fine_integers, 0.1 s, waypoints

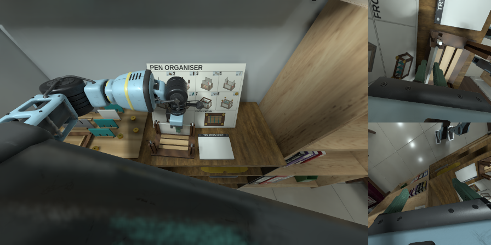R 290 -321 359, 0 0 -100, 0 100 0, 110. L 447 126 69, 0 0 -100, -98 -18 0, 18. Base. Head 15 53. Camera 140 19 543, 58 15 -80, 26 -97 0
28972,-32053,35926,4,31414,1,11000,44656,12607,6911,-24077,20137,54,1817,0,0,0,2595,9310

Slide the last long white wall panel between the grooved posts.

28966,-32051,35933,0,31413,6,11000,44709,12819,10936,-24117,20088,35,1817,30,125,7,2499,9310
